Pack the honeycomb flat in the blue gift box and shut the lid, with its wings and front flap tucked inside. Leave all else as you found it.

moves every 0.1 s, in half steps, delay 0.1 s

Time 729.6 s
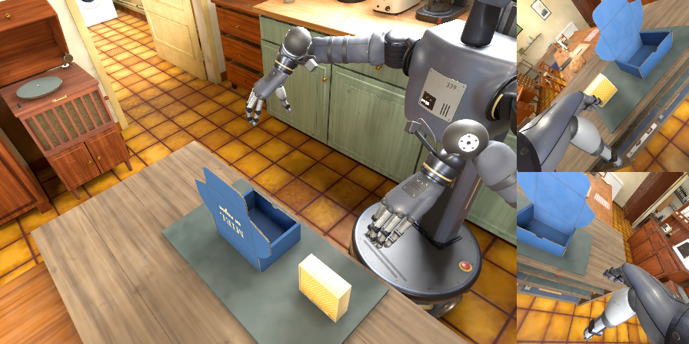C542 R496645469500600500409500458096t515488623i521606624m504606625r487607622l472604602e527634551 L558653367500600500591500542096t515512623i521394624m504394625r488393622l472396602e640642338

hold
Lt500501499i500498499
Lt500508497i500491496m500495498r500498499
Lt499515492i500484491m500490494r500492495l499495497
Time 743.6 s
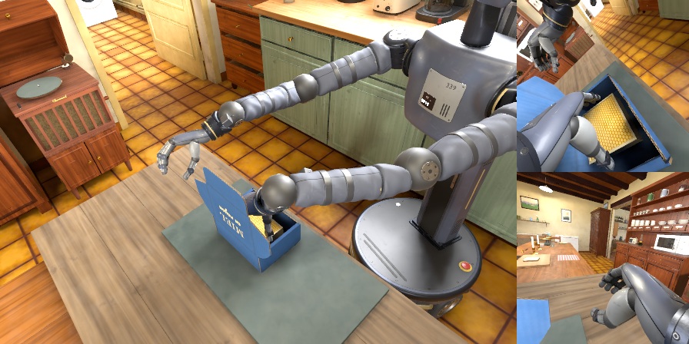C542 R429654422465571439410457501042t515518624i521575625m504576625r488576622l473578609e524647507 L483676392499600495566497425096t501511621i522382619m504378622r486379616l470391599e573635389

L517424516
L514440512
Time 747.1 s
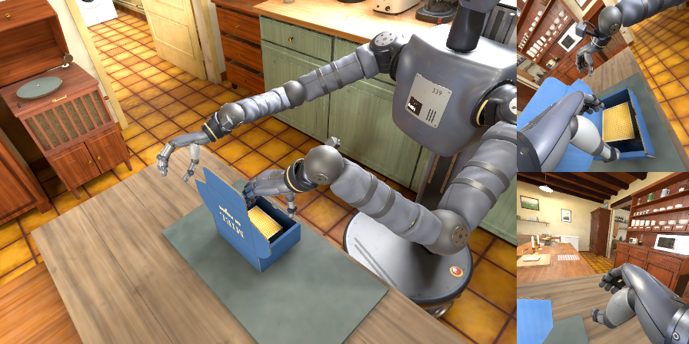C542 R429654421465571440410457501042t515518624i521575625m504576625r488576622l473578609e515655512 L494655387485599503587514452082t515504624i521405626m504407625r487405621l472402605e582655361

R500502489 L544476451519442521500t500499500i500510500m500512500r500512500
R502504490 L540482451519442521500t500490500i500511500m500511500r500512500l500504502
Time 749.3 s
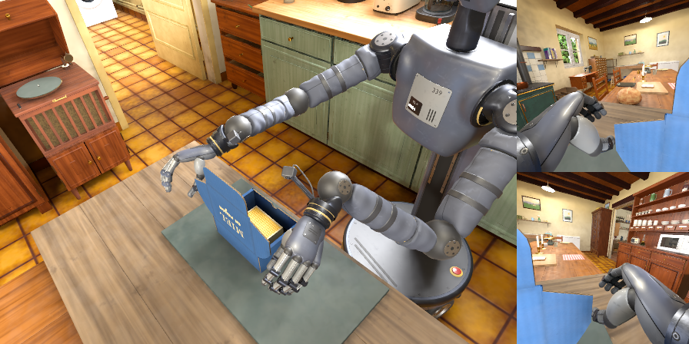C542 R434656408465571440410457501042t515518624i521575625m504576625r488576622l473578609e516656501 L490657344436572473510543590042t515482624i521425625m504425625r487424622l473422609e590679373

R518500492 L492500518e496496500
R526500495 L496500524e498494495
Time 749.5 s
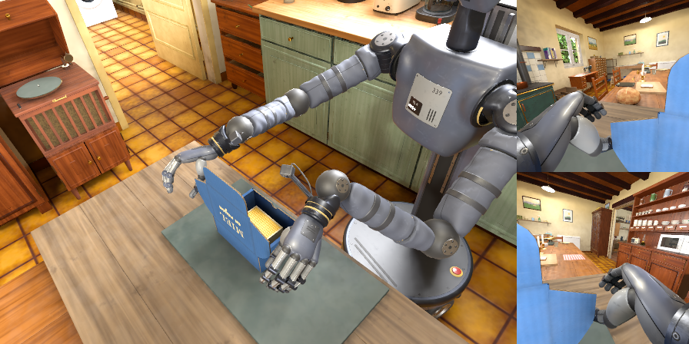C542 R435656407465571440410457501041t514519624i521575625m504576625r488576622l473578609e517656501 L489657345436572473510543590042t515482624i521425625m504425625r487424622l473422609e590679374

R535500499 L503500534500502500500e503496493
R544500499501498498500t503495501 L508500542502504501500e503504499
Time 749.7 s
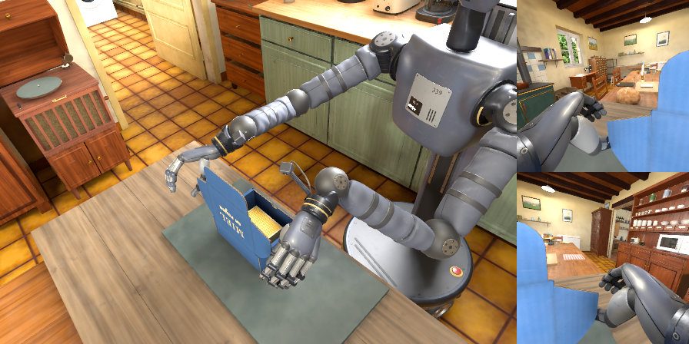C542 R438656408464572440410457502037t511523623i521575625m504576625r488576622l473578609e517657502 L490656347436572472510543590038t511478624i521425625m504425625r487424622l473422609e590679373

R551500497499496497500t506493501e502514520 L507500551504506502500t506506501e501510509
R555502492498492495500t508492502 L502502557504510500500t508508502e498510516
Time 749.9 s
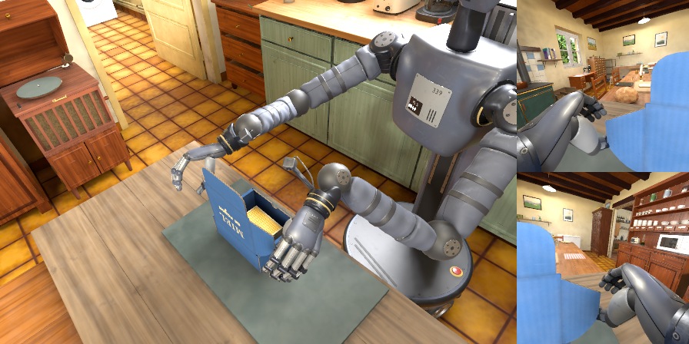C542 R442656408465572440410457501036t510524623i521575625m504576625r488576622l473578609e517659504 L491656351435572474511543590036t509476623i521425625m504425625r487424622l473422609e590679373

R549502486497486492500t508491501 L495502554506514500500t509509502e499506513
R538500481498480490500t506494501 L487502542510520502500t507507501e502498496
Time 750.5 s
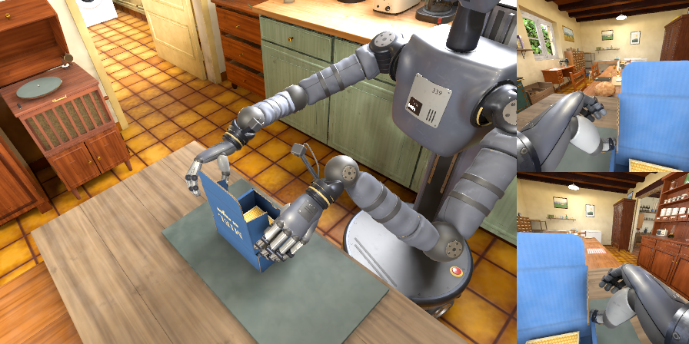C542 R454655403490573432408467479044t516516625i521575625m504576625r488576622l473578609e516657509 L487655364431573499534533588044t516484625i521425625m504425625r487424622l473422609e591679372

R509486473497466481500t502500500 L476490512520532499500t502500500
R509486473497468481500 L476492512520530499500
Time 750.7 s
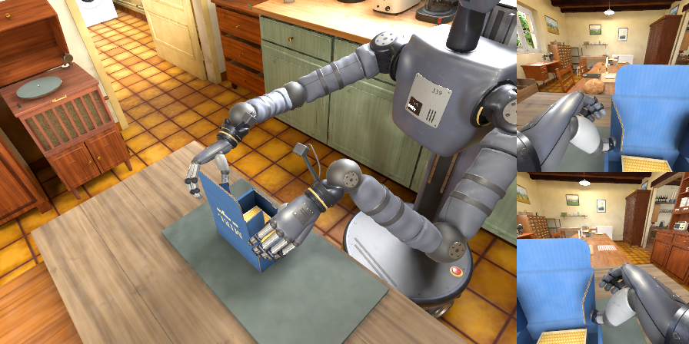C542 R455653400503572431409473468045t516515625i521575625m504576625r488576622l473578609e514653508 L485654366432572513545527585044t516484625i521425625m504425625r487424622l473422609e591678370

R509488478498474484500t502501500 L481494509517526501500t502499500
R507492483498482488500t501502500 L486496507513518501500
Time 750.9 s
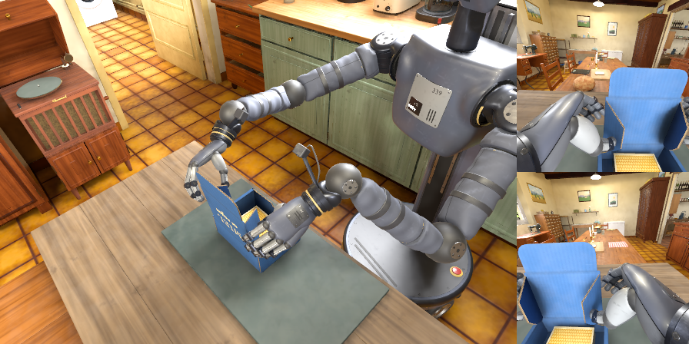C542 R456652397516571432412479458045t516515625i521575625m504576625r488576622l473578609e514650505 L482653368435571525554521582044t516484625i521425625m504425625r487424622l473422609e590676369

R504496491499490493500 L492496503506508500500t501498500
Rt501503500
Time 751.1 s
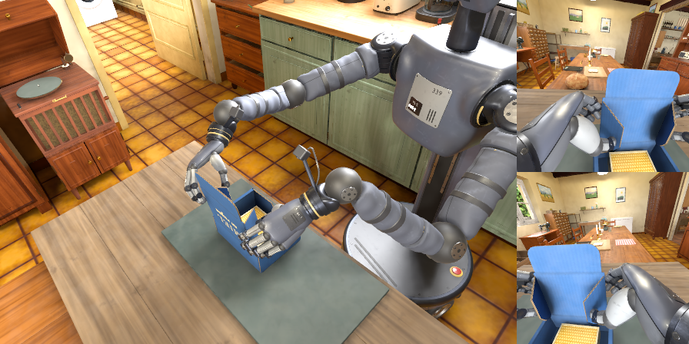C542 R457651396523570432414482452044t516516624i521575625m504576625r488576622l473578609e514648501 L481653368436570532559518579044t516484625i521425625m504425625r487424622l473422609e590675368

L499500502500500500500
Lt501497500
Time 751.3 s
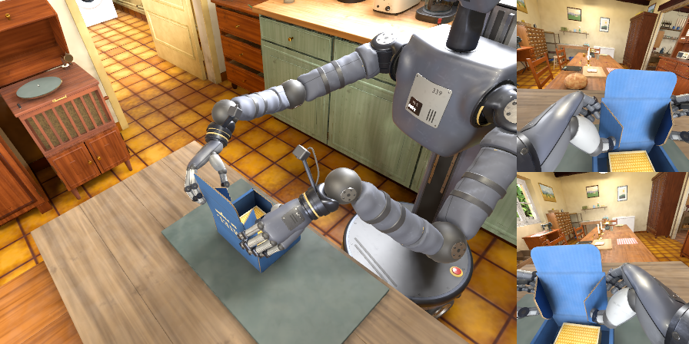C542 R457651396524570433414482452043t516517625i521575625m504576625r488576622l473578609e514648501 L481653368436570532559518579043t516483625i521425625m504425625r487424622l473422609e590675368

Rt500505500i500496500m500496500r500495500l500495500 Lt500495500i500503501m500505500r500504500l500504500
R503500499500500496500t499512500i500489500m500489500r500489500l500489500 L499502502504502500500t499488500i500511501m500511500r500511500l500511500
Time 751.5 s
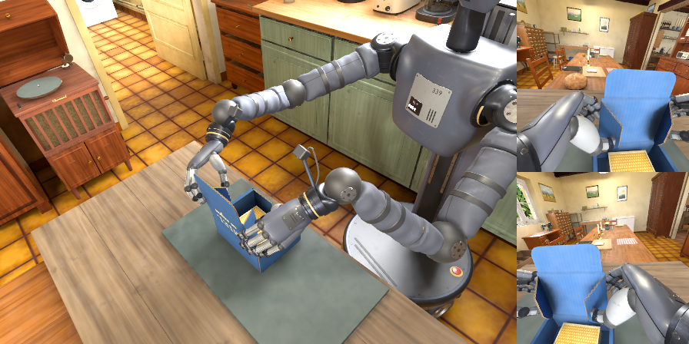C542 R457651396524570432414482452042t516518625i521575625m504576625r488576622l473578609e514648501 L481653369436570532559518579042t516482625i521425625m504425625r487424622l473422609e590675368

R505500498497498492500t500506499i500497499m500499499r500494500l500494500 L498502506508504501500t500493499i500503500m500502500r500506500l500506500
R509500493496494488500t501512498i500495499m500500499 L494502510514504503500t501488497i500504498m500501499r500503500l500503500
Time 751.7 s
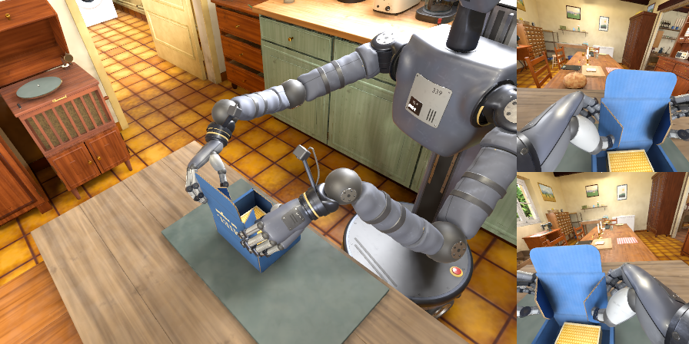C542 R458651396525569432414484452033t514522625i521570626m504570626r488569622l472571609e514648500 L481653369437569534560516578032t514478625i521430626m504431626r487431622l473429609e590675368

R513500490494492482500t502515496i500495498m500500499 L492500514518506503500t502487496i500503497m500499498
R513496490492492482500t503516495i500492498m500498499 L494498515518508503500i500504499
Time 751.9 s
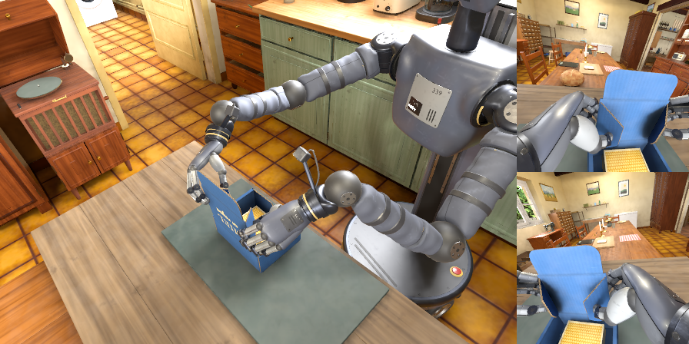C542 R459651395531567432415488450029t514527624i521571625m504572625r488569622l473571609e514648500 L480653370437566539561512578028t514473623i521430625m504430625r487431622l473430609e590675369

R514496493494492482500t502511496r500499499 L494498515517508505500t502494499i500506499m500503499r500504500l500503500
R513496495495494487500t502511497i500489498m500494499r500494498l500495500 L495500513516506504500t502495499i500506499m500504500r500504499
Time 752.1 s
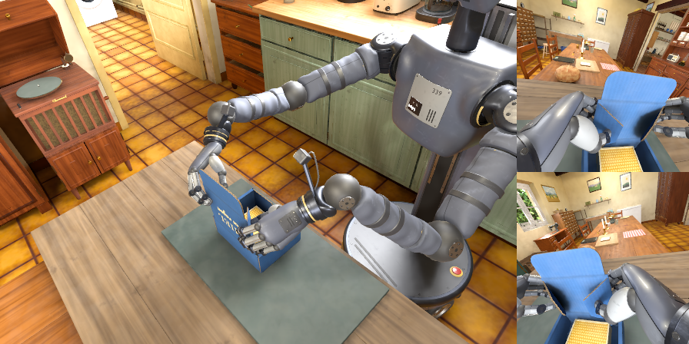C542 R460651394537562431415492447019t515534621i521568624m504570624r487569622l473571609e514647498 L480653372437563546564508577022t514468622i521432624m504430624r487431622l473430609e589676370

R509496495496496490500t501507499i499489498r500497499 L496500509512504503500t502495499i500507499r500503499
R505498498t502506499m500495500 Lt502493498m500503500r500503499
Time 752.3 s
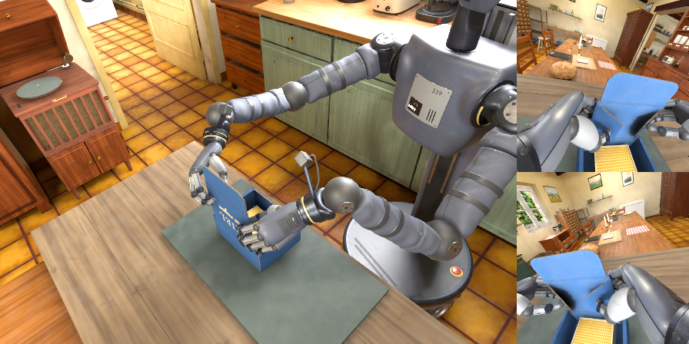C542 R462650394541559431416495446013t514538621i521564624m504567624r487567621l472569609e514647497 L479653373437559550565504576017t514466622i521436624m504433624r487434621l473432609e589676371

Rt502507498i500492498m500496500r500499500l500496500 L498498504t502491498i500504499
Rt502507498m500496500l500496500
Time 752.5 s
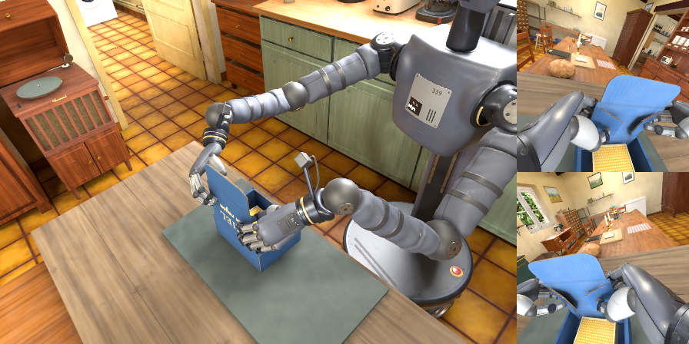C542 R462650393543558431416496445009t514539621i520561623m504564624r487566621l472566609e514647496 L479653374437558552565503576013t514464621i521438624m504435624r487435621l473432609e589676371

Rt502507498i500493498 L502498501t501497500i500503500m500503500l500503500
Rt501505499i500494499m500497500l500497500 Li500503500l500504500
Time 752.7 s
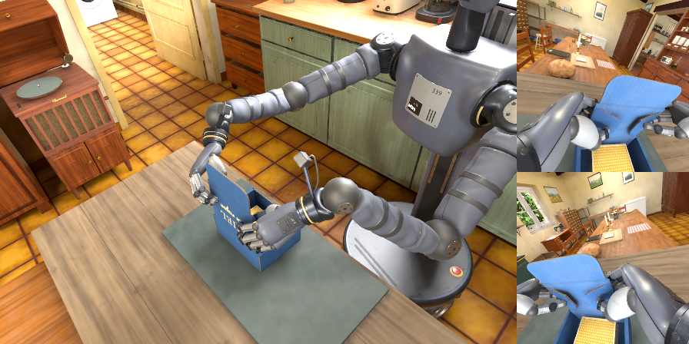C542 R462650393543558431416496445006t515540621i521560623m504562624r487565621l472563609e514647496 L479653374437558552565503576009t515461621i521439623m504435624r487436621l473433609e589676371

Rt500502500i500496500m500498500 Lt500503502i500500501m500501501l500505500
Rt500500501i500498500r500501501l500498500 Lm500501501r500499501l500504500
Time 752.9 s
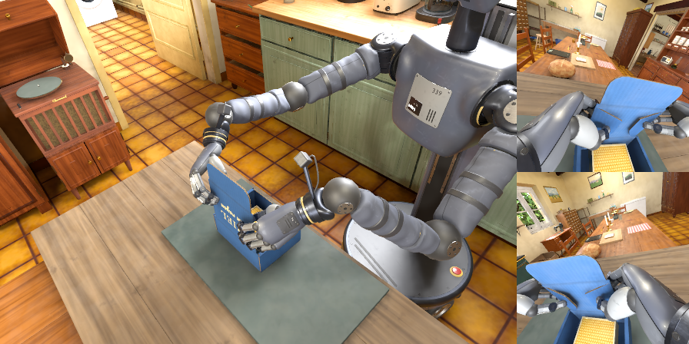C542 R462650393543558431416496445004t515540621i521558623m504561624r487565621l472562609e514647496 L479653374437558552565503576009t514463622i521440624m504437624r487436621l473436609e589676371

Rt500498501i500499500l500498500 Lt501503501i500499501
Rt500496501i500500501m500499500l500498500 Ll500502500
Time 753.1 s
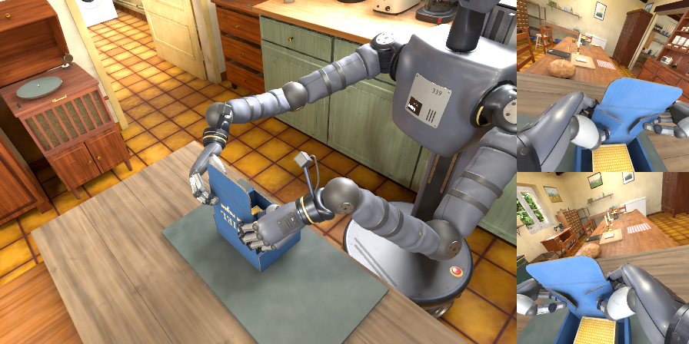C542 R462650393543558431416496445006t514539622i521559624m504561624r487566621l472561609e514647496 L479653374437558551565504576012t514465623i521439624m504437625r487435621l473438609e589676371

Rt500496501 Lt502500500r500501500l500502500
Rt501496501i500500501m500500501
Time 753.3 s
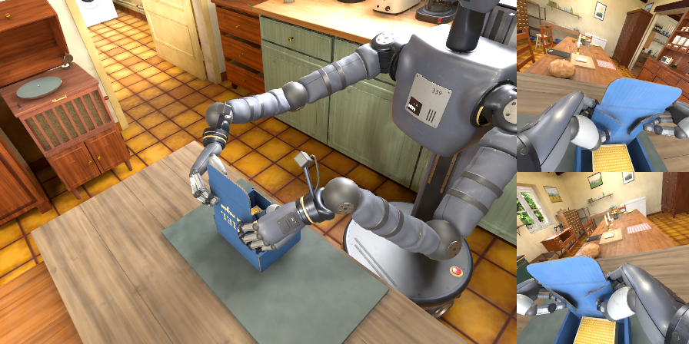C542 R462650393543558431416496445009t514537622i521560625m504562625r487566621l472560609e514647496 L479653374437558551565504576014t514467623i521439625m504437625r487435622l473439609e589676371

hold
Rt502498501i500500499 Lt501500500
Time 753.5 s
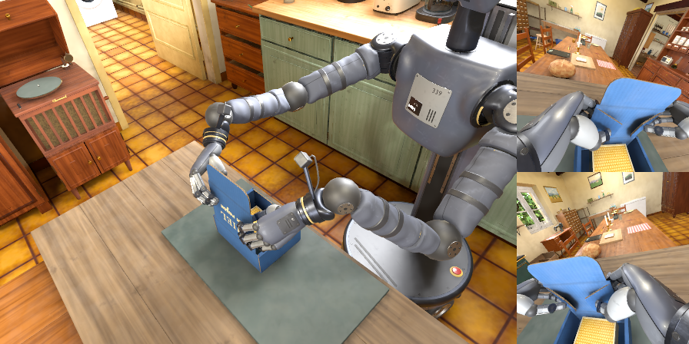C542 R462650393543558431416496445012t513534623i521560626m504562625r487566621l472559609e514647496 L479653374437558551565504576014t514467623i521438625m504437625r487435622l473440609e589676371

Lt501500501
Rt501499501 Lt502489499
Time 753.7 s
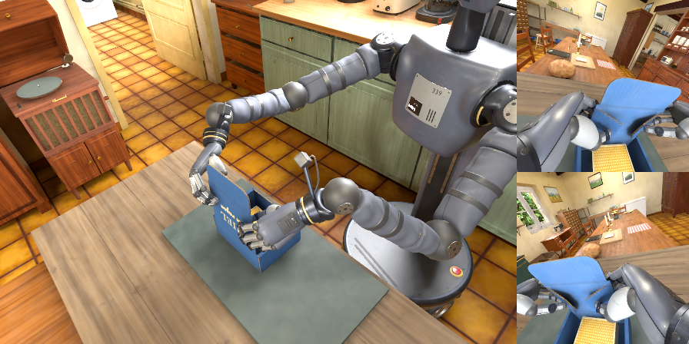C542 R462650393543558431416496445014t514533624i521561625m504562626r487566621l472559609e514647496 L479653374437558551565504576014t514467623i521438625m504437625r487435622l473440609e589676371

Ri500501500m500500499
hold
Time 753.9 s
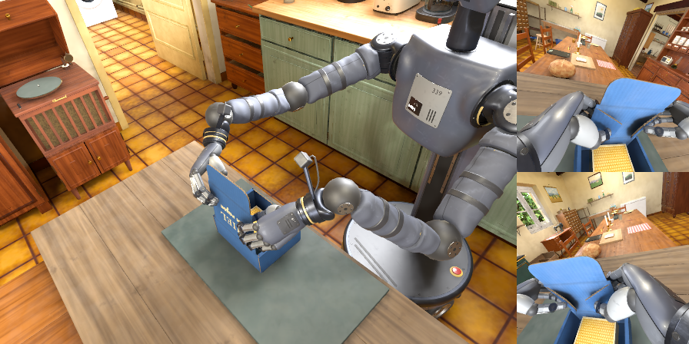C542 R462650393543558431416496445015t514532624i521561625m504563626r487566621l472559609e514647496 L479653374437558552565504576012t514464624i521438625m504437625r487435622l473440609e589676371

Rt501500500 Lt502494498m500502499
Rm500499500 Lt501497499m500503499r500502499
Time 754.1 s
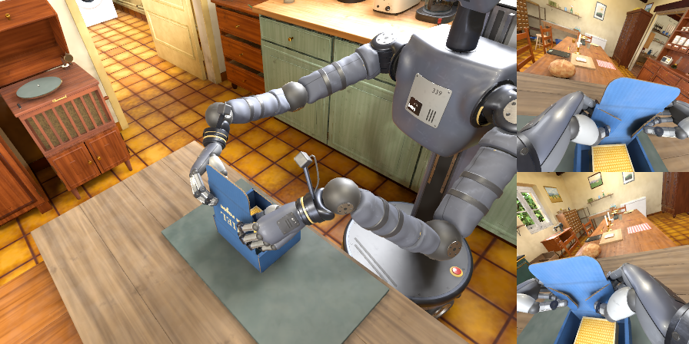C542 R462650393543558431416496445016t514531624i521562625m504563625r487566621l472559609e514647496 L479653374437558551565504576008t515460624i521438625m504437625r487435622l473440609e589676371

Lt501498499
hold
hold
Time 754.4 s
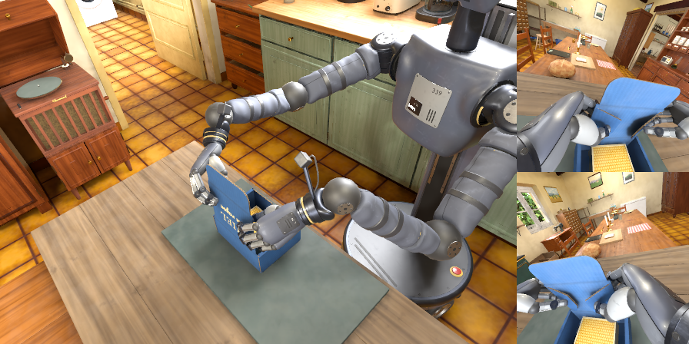C542 R462650393543558431416496445016t514531624i521562625m504563625r487566621l472559609e514647496 L479653374437558551565504576008t515461623i521438625m504437625r487436621l472440609e589676371

hold
Rt502510499
Rt503515497
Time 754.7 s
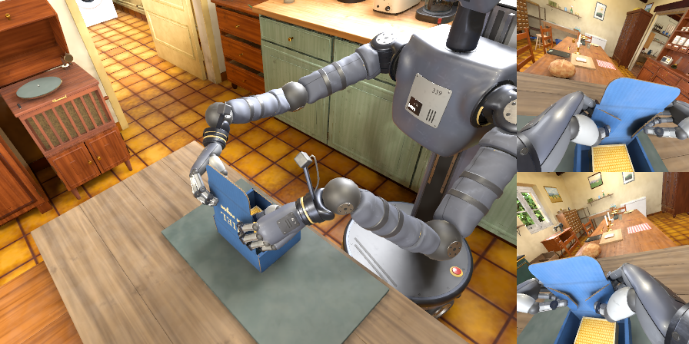C542 R462650393543558431416496445016t514531624i521562625m504563625r487566621l472559609e514647496 L479653374437558551565504576008t515461623i521438625m504437625r487436621l472440609e589676371

hold
Rt502508498m500497499
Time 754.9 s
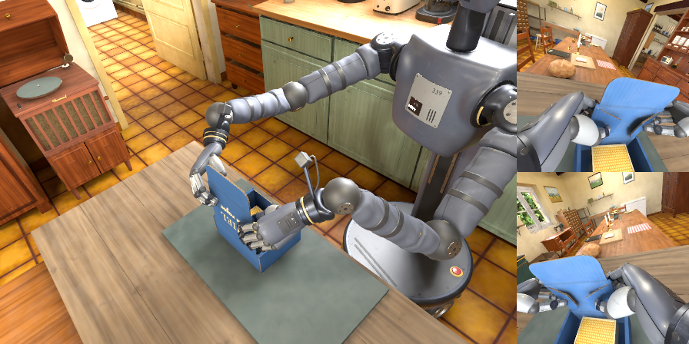C542 R462650393543558431416496445010t515538624i521562625m504563626r487566621l472559609e514647496 L479653374437558551565504576008t515461623i521438625m504437625r487436621l472440609e589676371

Rt501503499i500498500m500496498
Rt500501499i500499500
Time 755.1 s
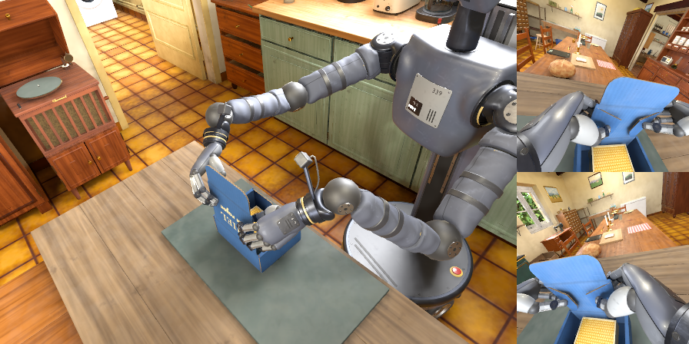C542 R462650393543558431416496445007t516540623i521562625m504563625r487566621l472559609e514647496 L479653374437558551565504576008t515461623i521438625m504438625r487436621l472440609e589676371

hold
hold
hold
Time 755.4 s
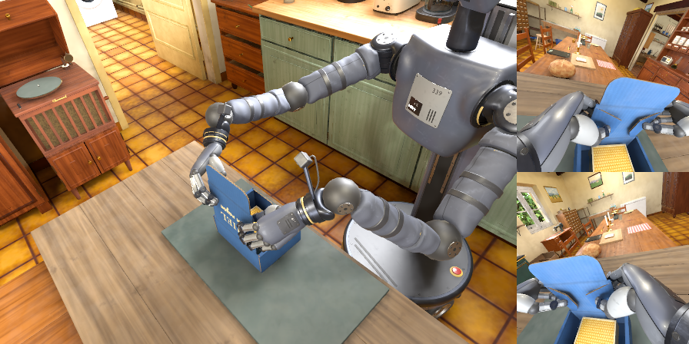C542 R462650393543558431416496445008t516539623i521562625m504562625r487566621l472559609e514647496 L479653374437558551565504576008t515461623i521438625m504438625r487436621l472440609e589676371

hold
hold
hold
R501498503
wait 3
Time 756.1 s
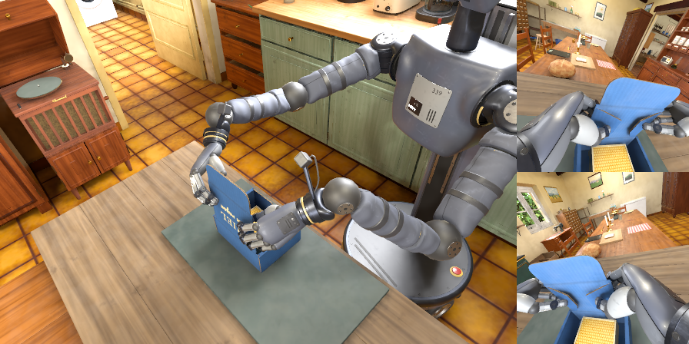C542 R462650393543558431416496445008t516539623i521562625m504562625r487566621l472559609e514647496 L479653374437558551565504576008t515461623i521438625m504438625r487436621l472440609e589676371

L503498497498498499500t500499500m500501500r500501500
L508498492496498500500t500499500m500501500r500501500
L515496485493498501500t500501500i500498500m500498500r500498500l500498500
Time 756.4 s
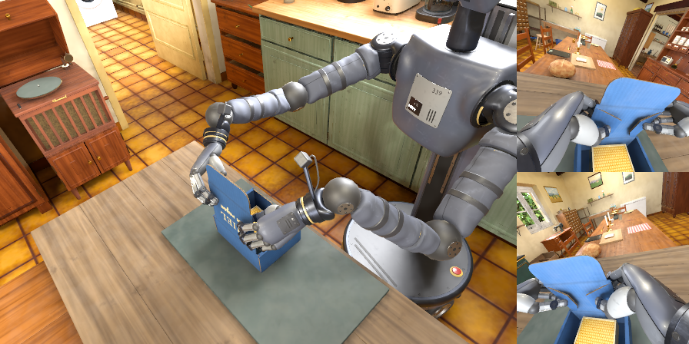C542 R462650393543558431416496445008t516539623i521562625m504562625r487566621l472559609e514647496 L479653374437559551565504576008t515461624i521438625m504438625r487436621l473440609e589676371

L521496476491496501500t500502500i500497500m500497500r500497500l500497500
L526494469486492498500t500503500i500495500m500495500r500495500l500495500
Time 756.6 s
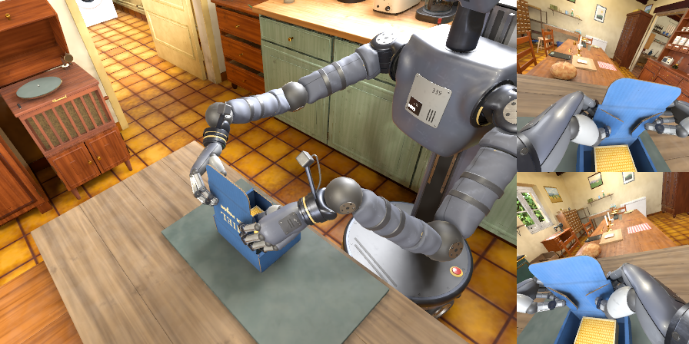C542 R462650393543558431416496445008t516539623i521562625m504563625r487566621l472559609e514647496 L480652372436560549565506576010t515463624i521438625m504437625r487436621l473440609e590677370

L528490468479492498500t500510500i500492500m500492500r500492500l500489500
L527482470473492497500t500521499i500484500m500486500r500485500l500486500
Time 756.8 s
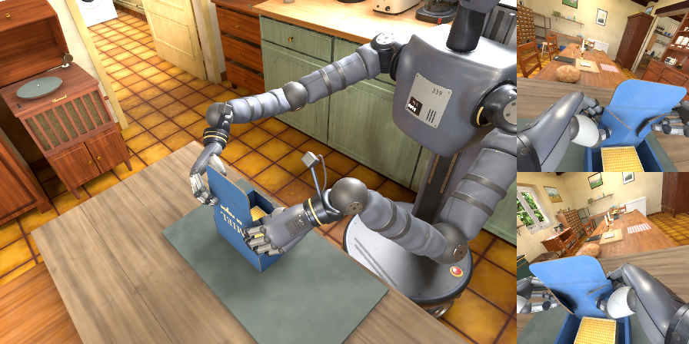C542 R462650393543558431416496445008t515539623i521562625m504563625r487566621l472559609e514647496 L483652369435562544562510578016t515466624i521435625m504435625r487433621l472437609e592677368

L521470474468494498500t500520500i500487501r500488500l500487500
L507448483466498499500t500513500i500492500r500494500l500489500
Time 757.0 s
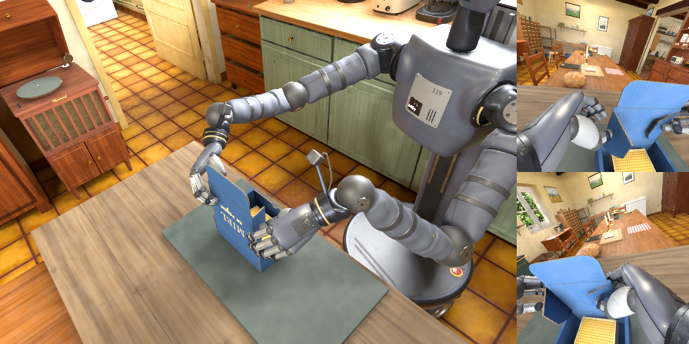C542 R462650393543558431416496445008t515539623i521562625m504563625r487566621l472559609e514647496 L486651365435567536560517578030t515473624i521429625m504428625r487426621l472429609e594676366

L492430492463504500500t500504500e478450474
L483420499463506500500e471440475
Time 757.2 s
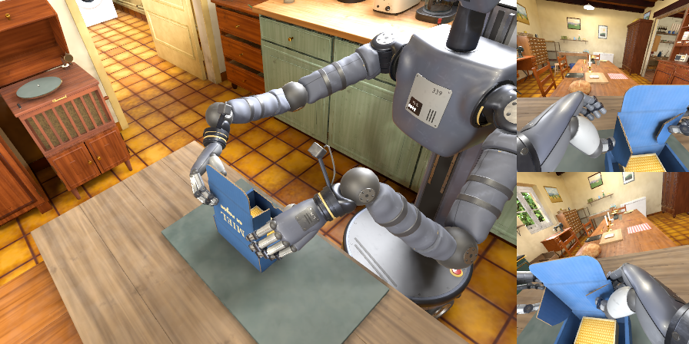C542 R462650393543558431416496445008t515539623i521562625m504563625r487566621l472559609e514647496 L487646362435571526559526576049t515485624i521421626m504421625r487420621l472422610e593673363

L480418502465506501500
L479416504464508503500
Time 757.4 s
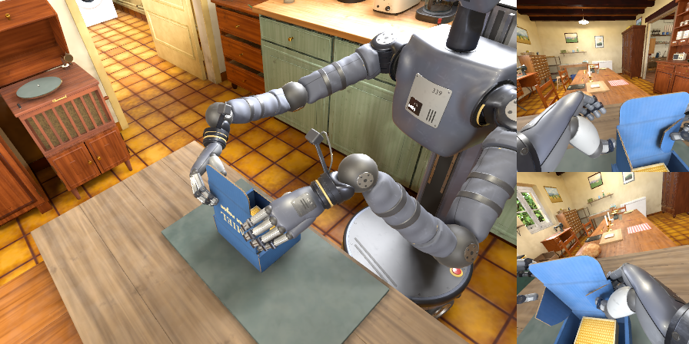C542 R462650393543558431416496445008t515539623i521562625m504563625r487566621l472559609e514647496 L485637362435574518561537570050t515486624i521421625m504421625r487420621l472418610e590666361

L477418508462508502500
L471432514462506502500
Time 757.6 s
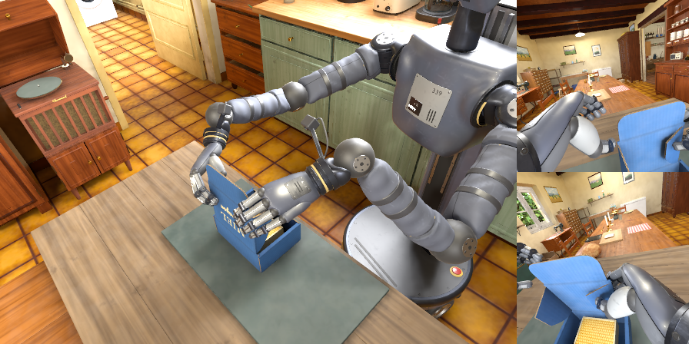C542 R462650393543558431416496445008t515539623i521562625m504563625r487566621l472559609e514647496 L483628362435576509563546563050t515486624i521421625m504421625r487420621l472418610e586660359

L459448526464508503500
L446468541465508501500
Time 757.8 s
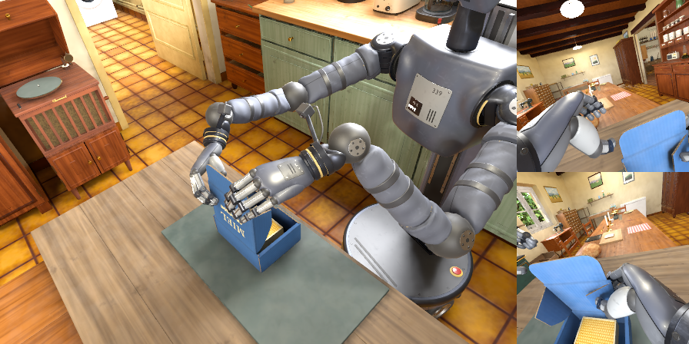C542 R462650393543558431416496445008t515539623i521562625m504563625r487566621l472559609e514647496 L480620363435576500564555554050t515486624i521421625m504421625r487420621l472418610e582654359

L437484552465506501500
L435496558464506503500
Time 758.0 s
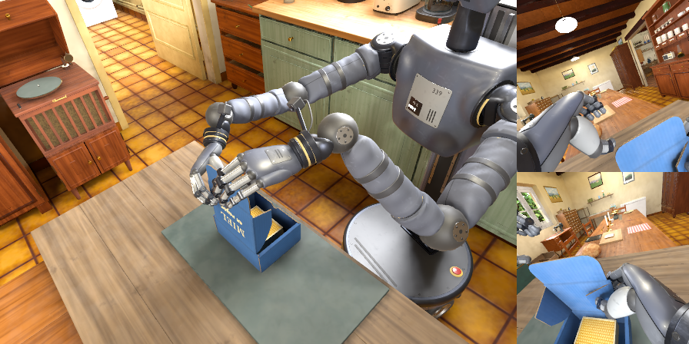C542 R462650393543558431416496445008t515539623i521562625m504563625r487566621l472559609e514647496 L474617366435576492566561544050t515486624i521421625m504421625r487420621l472418610e578649362

L442502556469506502500
L465508548478506502500
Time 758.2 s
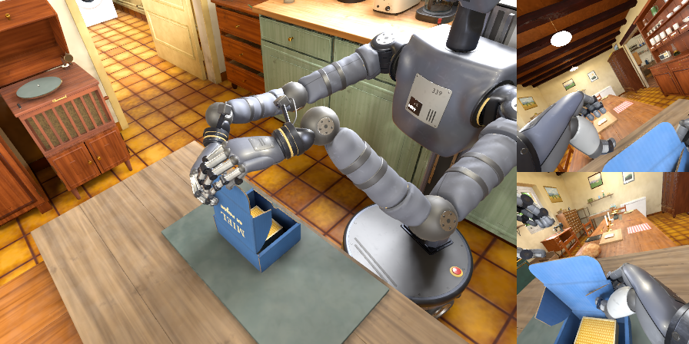C542 R462650393543558431416496445008t515539623i521562625m504563625r487566621l472559609e514647496 L466616372434574484566567534050t515486624i521421625m504421625r487420621l472418610e574647366

L490514539485504500500e494502510
L510518532e504512500
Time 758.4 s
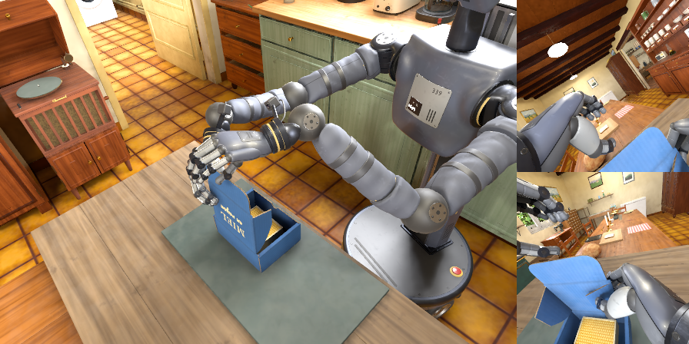C542 R462650393543558431416496445008t515539623i521562625m504563625r487566621l472559609e514647496 L462617378434572478567570526050t515486624i521421625m504421625r487420621l472418610e572646369

L525520528
L532526528501500498500
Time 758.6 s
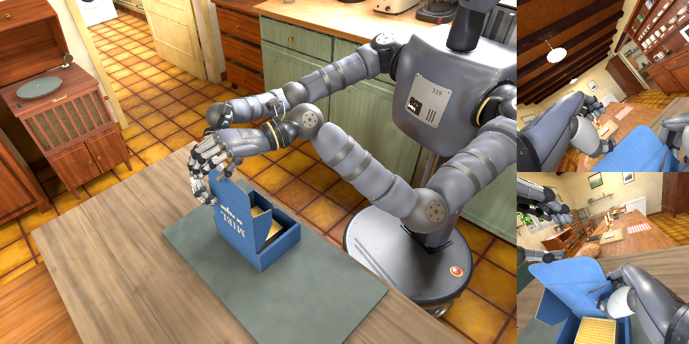C542 R462650393543558431416496445008t515539623i521562625m504562625r487566621l472559609e514647496 L463618381434571476567571523049t514484624i521421625m504421625r487420621l472418610e572647369

L531532526502500494500t502504501
L524540521505500487500t502508501
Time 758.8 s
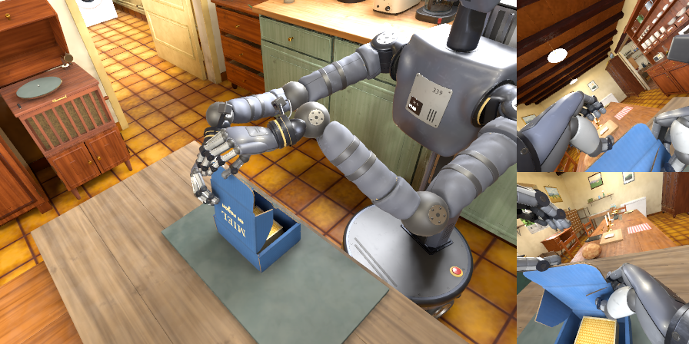C542 R463650394543558431416496445008t515538623i521562625m504560624r487566621l472559609e514647496 L467619384433571476567571523044t514480623i521421625m504421625r487420621l472418610e573649369

L519546517508500480500t502511501
L511548511510500472500t501512501
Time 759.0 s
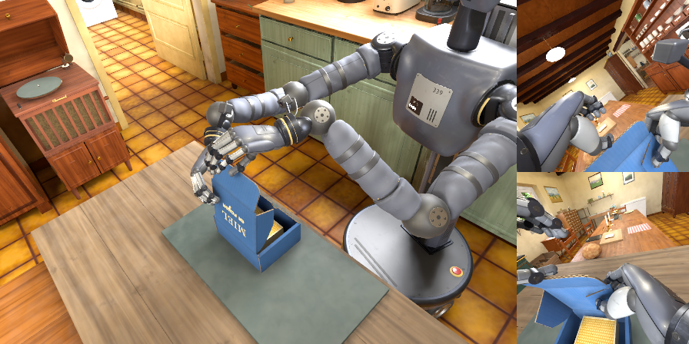C542 R463650394542558431416496445008t514537623i521562625m504560624r487566621l472559609e514648496 L470622387436574477569568524043t515479624i521421625m504421625r487420621l472418610e574651369

L506548507511500468500t500510501
L502544505512500466500
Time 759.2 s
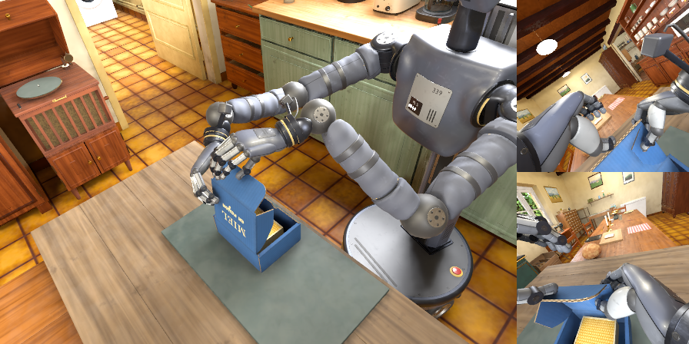C542 R462650394543558431416496445008t515537623i521562625m504560624r487566621l472559609e514648496 L472627388444580480576560526047t516483624i521421625m504421625r487420621l472418610e573651370

L497542501511500468500t499509500
L496534498509500473500t498509500
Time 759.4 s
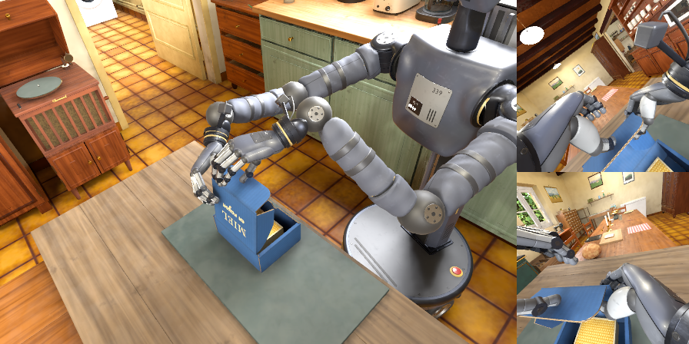C542 R462650394543558431416496445009t515536624i521562625m504560624r487566621l472559609e514648496 L472631389454587484582549529048t517484625i521421625m504421625r487420621l472418610e571649371

L498524499507500483500t498509500
L500512500504500491500
